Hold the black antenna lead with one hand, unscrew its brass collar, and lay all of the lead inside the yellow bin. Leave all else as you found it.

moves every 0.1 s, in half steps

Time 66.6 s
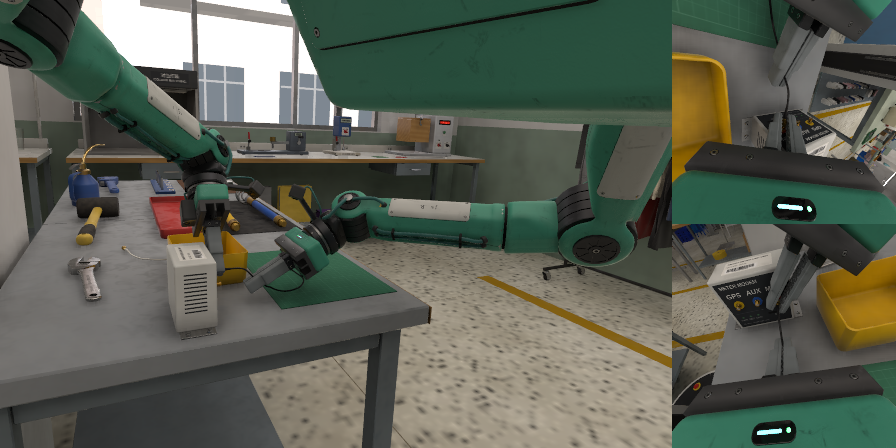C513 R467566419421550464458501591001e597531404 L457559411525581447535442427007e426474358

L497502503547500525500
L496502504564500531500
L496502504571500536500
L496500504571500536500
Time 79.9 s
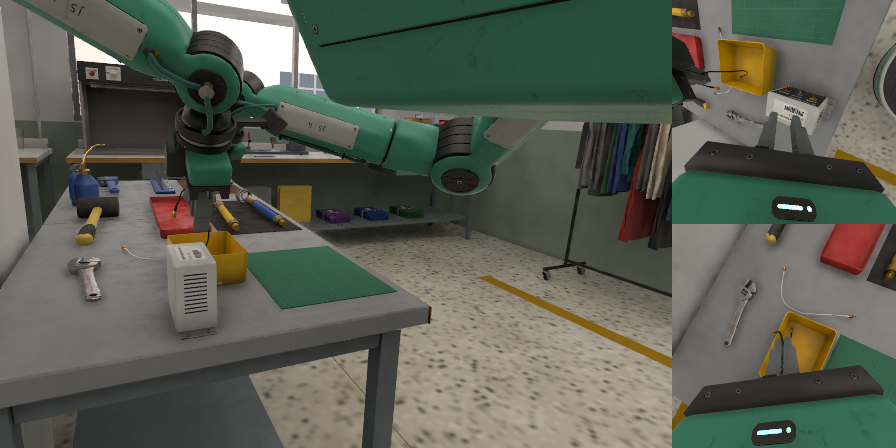C513 R437537447452584527548499588001e554510424 L455535399479587544538549421020e396443333

R535558500499504499500
R528560507
R519558512500502500500
R512552519
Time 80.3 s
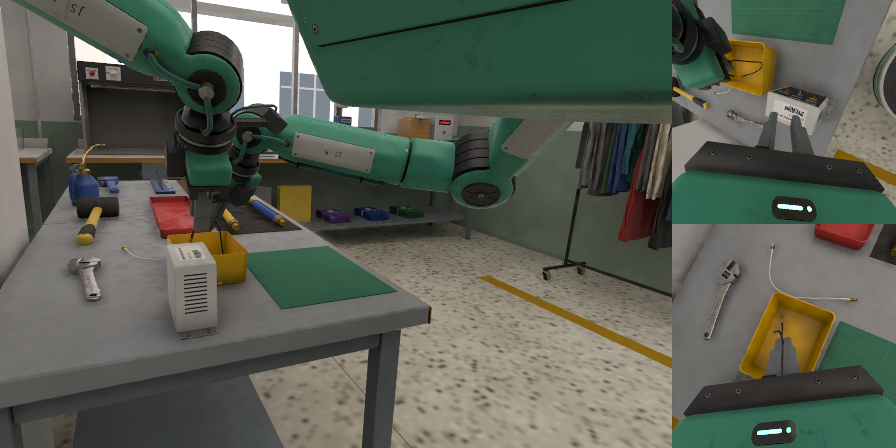C513 R443550448453584527550500587001e561515422 L455535399479587544538548421020e396443333

R503552521500502500500
R498550524
R493548522501502501500
R489544521
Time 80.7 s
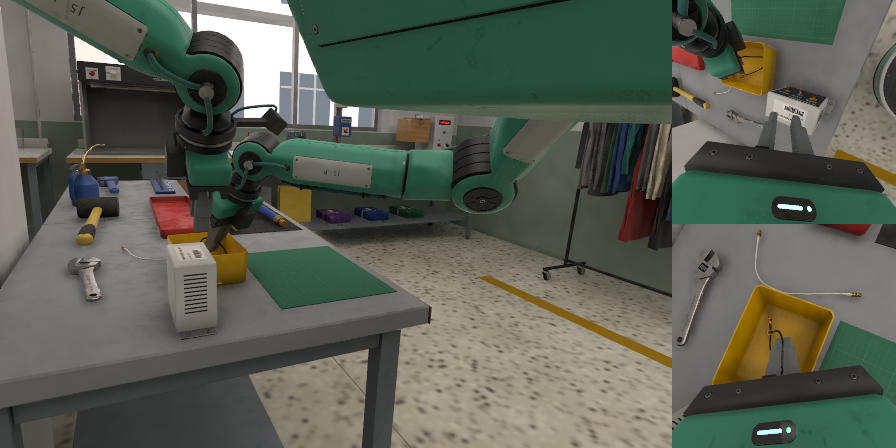C513 R442562453453584528551500586001e560517421 L455535399479587544538548421020e396443333

R488538516500502500500
R491530514
R495516507
hold
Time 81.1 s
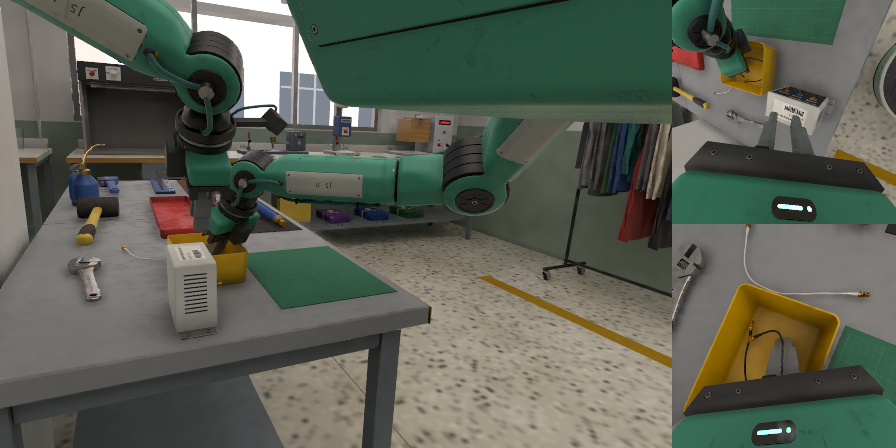C513 R440569457454584528552500586001e556517419 L455535399479587544538548421020e396443333

hold
hold
hold
R501498499500500500512
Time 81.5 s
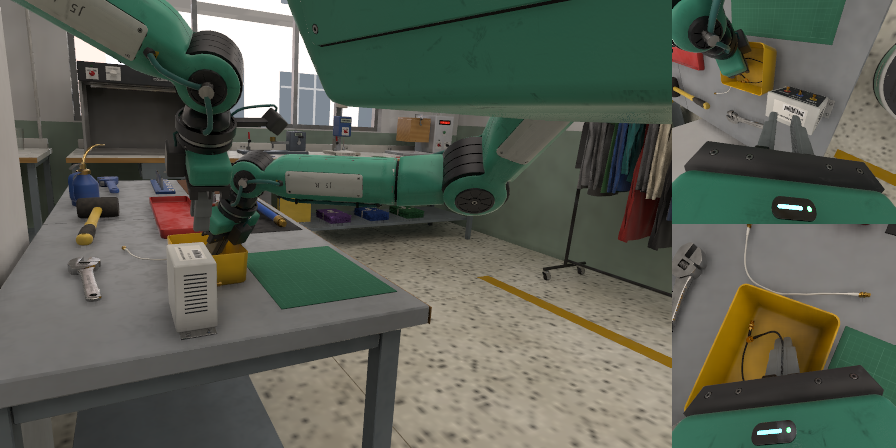C513 R440568457454584528551500586001e556517419 L455535399479587544538549421020e396443333

hold
hold
hold
R503494497
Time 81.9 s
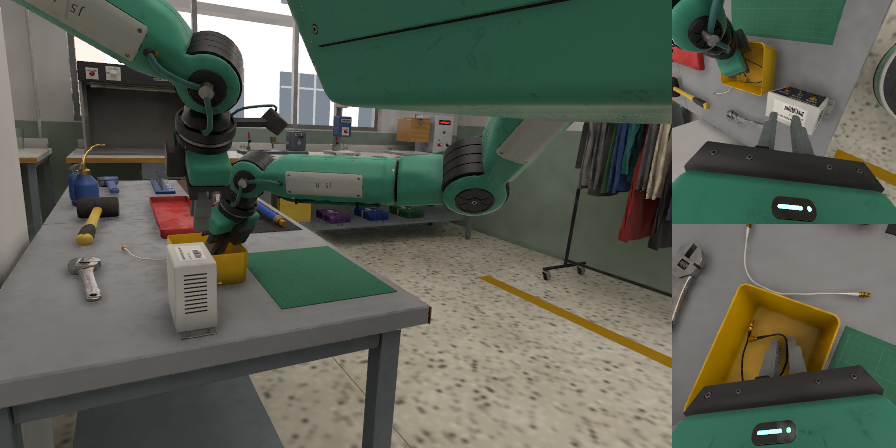C513 R440568457454584528551500586013e556517419 L455535399479587544538549421020e396443333

R510478493
R520458490
R526438484
R532424482
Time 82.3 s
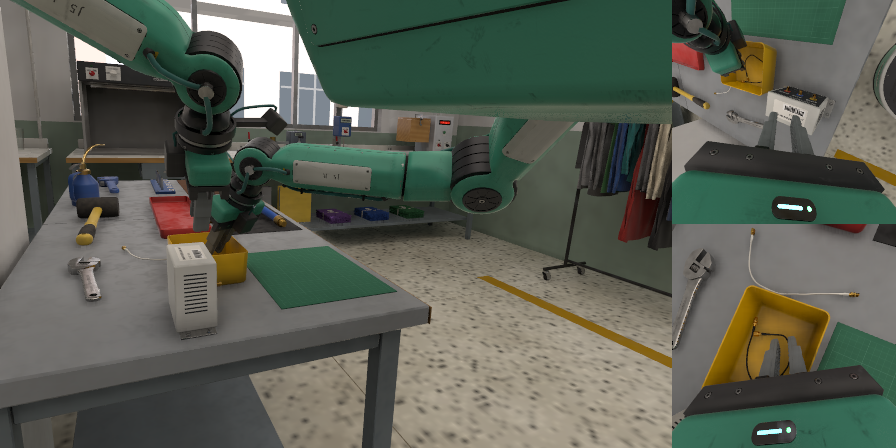C513 R444561455454584528552500586013e561516421 L455535399479587544538548421020e396443333

R533414480
R533410480e525488515
R532412482
R528418483
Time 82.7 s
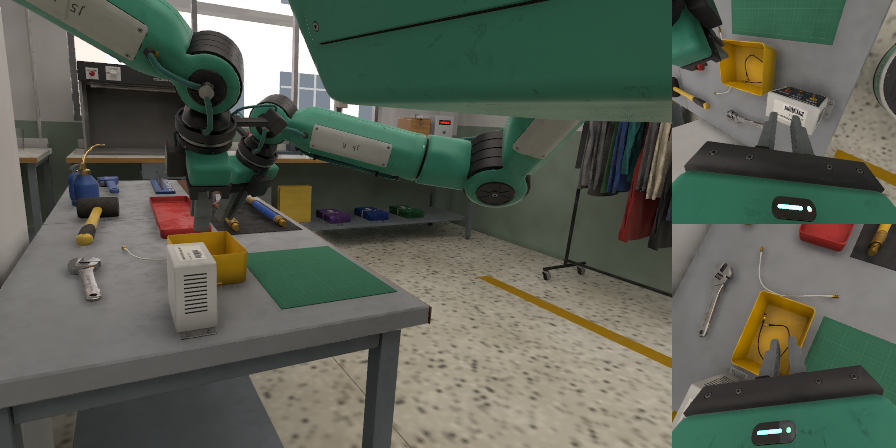C513 R450542450453584528552500586013e567514425 L455535399479587544538548421020e396443333

R523430487
R517444489
R510468493
hold
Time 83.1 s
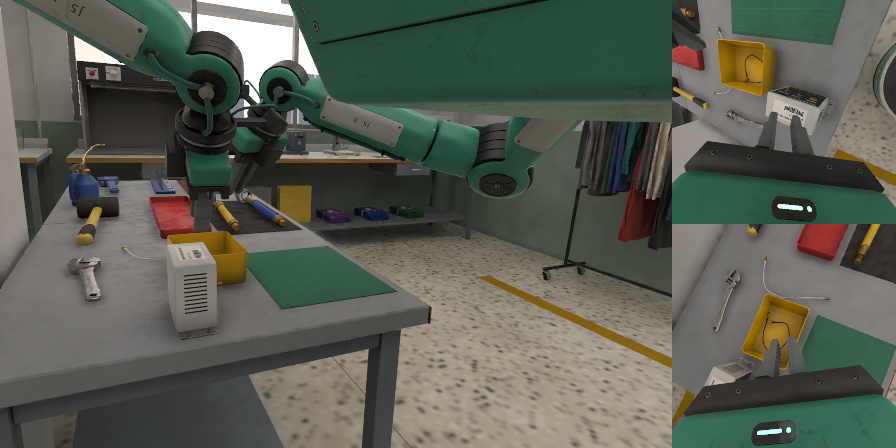C513 R454531448454584528552500586013e569511428 L455535399479587544538548421020e396443333

hold
hold
hold
hold
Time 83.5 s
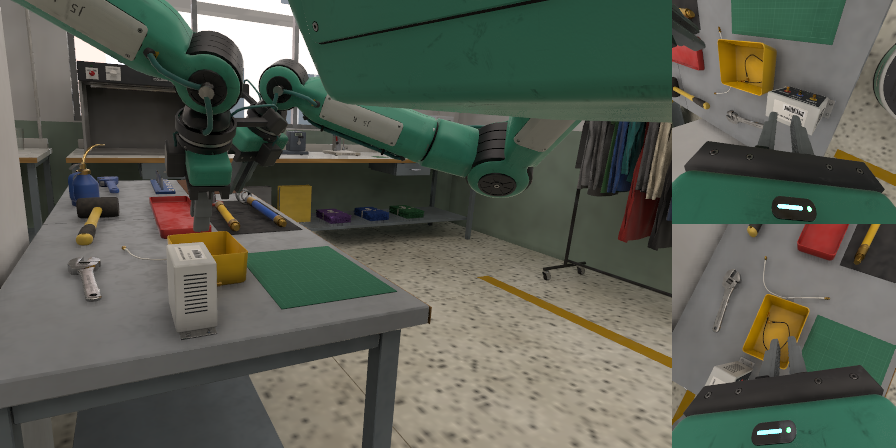C513 R454531448454584528552500586013e569511428 L455535399479587544538548421020e396443333

hold
hold
hold
hold
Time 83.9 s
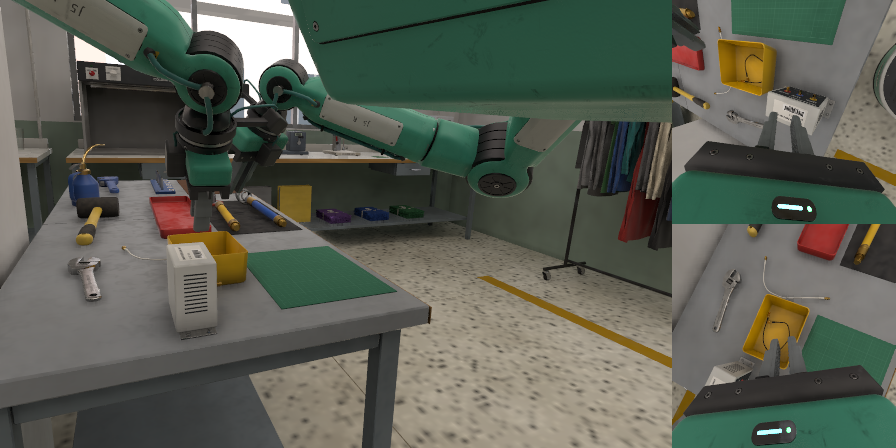C513 R454531448454584528552500586013e569511428 L455535399479587544538548421020e396443333

hold
hold
hold
hold
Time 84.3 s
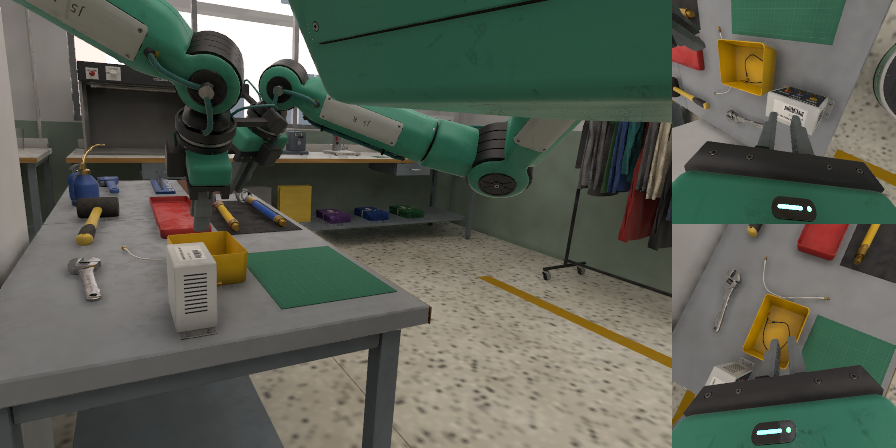C513 R454531448454584528552500586013e569511428 L455535399479587544538549421020e396443333

hold
hold
hold
hold
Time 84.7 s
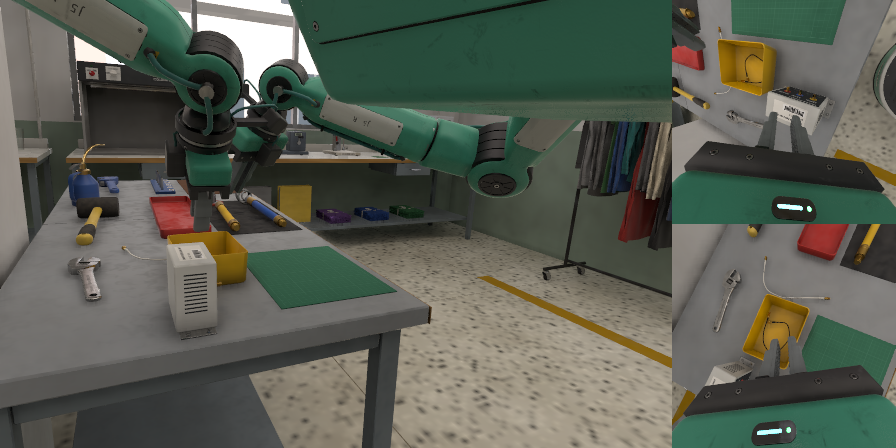C513 R454531448454584528552500586013e569511428 L455535399479587544538549421020e396443333

hold
hold
hold
hold
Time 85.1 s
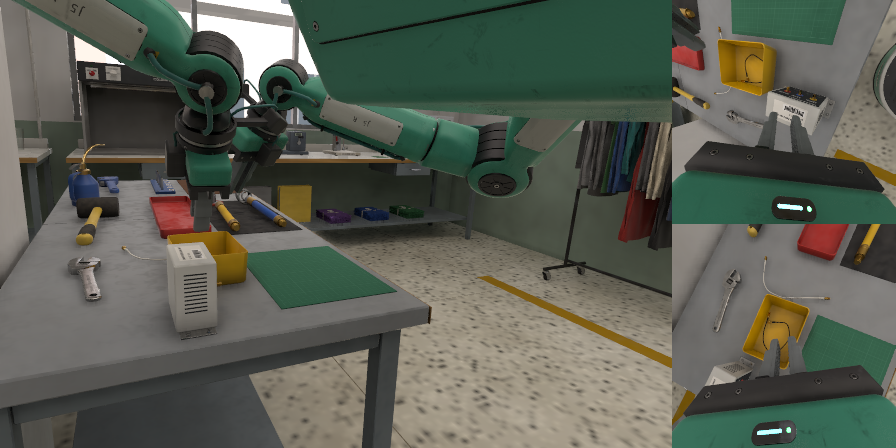C513 R454531448454584528552500586013e569511428 L455535399479587544538548421020e396443333

done
